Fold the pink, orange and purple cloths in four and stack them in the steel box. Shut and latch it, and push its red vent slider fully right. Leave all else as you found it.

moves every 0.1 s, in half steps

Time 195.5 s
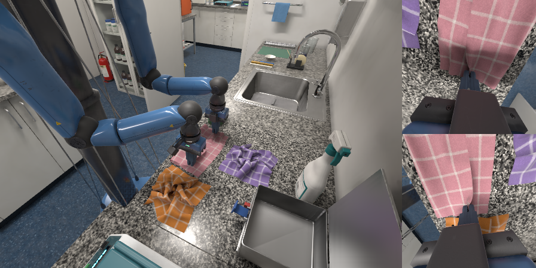C541 R492639365500600500590500456002e414589353 L518643417500600500411500545003e444590447

R514500492 L517498493
R507500496
hold
hold
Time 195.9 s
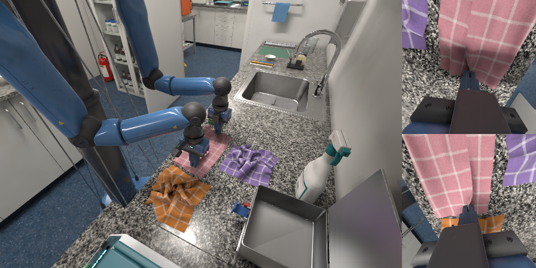C541 R494639364500600500590500456002e415588353 L520643416500600500411500545003e446590446

L500500500
hold
hold
hold
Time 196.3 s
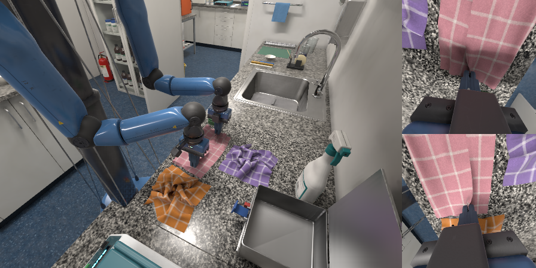C541 R494639364500600500590500456002e415588353 L520643416500600500411500545003e446590446

R498498501
hold
hold
hold
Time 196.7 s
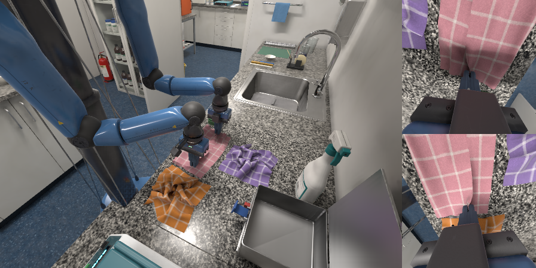C541 R494639364500600500590500456002e415588353 L520643416501600500411500545003e446590446

R497494499500510500500 L501480495500510500500
R494490497500520500500 L507462489500520500500
R498492492500516500500 L520468479500516500500
R506498487 L529486474
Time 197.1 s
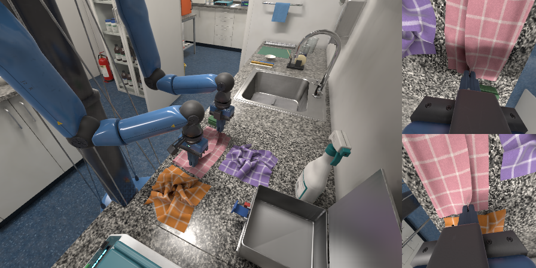C541 R493637363500600500585500447002e415588353 L523637413501600500415501553003e449589445

R509504488500502500500 L525502479
R508508491 L517516485
R504510495 L508524493
R501510497 L502526499
